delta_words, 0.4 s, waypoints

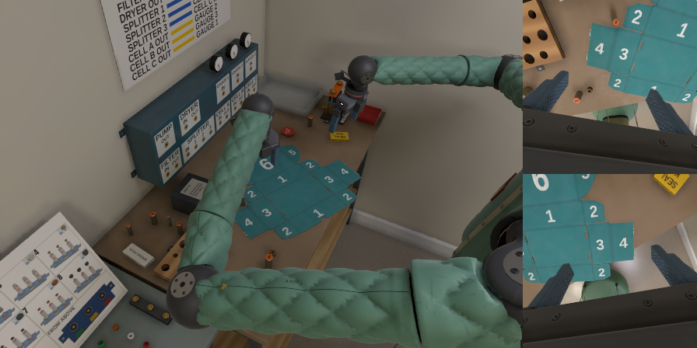R 290 803 1107, -11 99 9, 73 2 68, 110. L 0 803 867, 0 100 0, 82 0 58, 110. Camera 1034, 1 69 73, 100 -1 0

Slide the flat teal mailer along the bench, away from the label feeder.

R right 17 down 2 near 21 tipnear 6 cw 8 tipright 6 L right 0
